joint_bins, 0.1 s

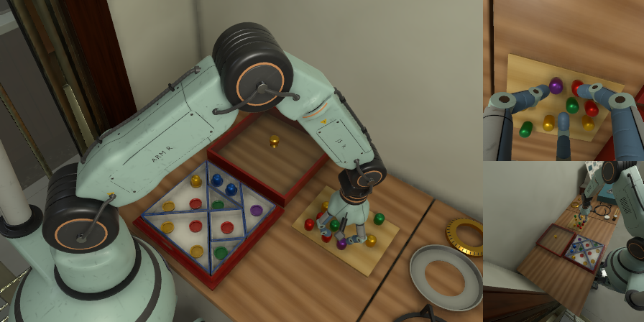R joints 36 42 97 8 36 -119, 405 -314 70, 0 1 -100, 24 97 1, 45, tips 0 -30 147, 26 15 146, -26 15 146. Torso joints 276. Base. Camera -145 -466 920, 50 43 -75, 64 -77 -1

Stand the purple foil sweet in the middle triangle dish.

129 131 125 128 128 127 80 128 128 128 128 128 128 128 128 128 128 128 128 128
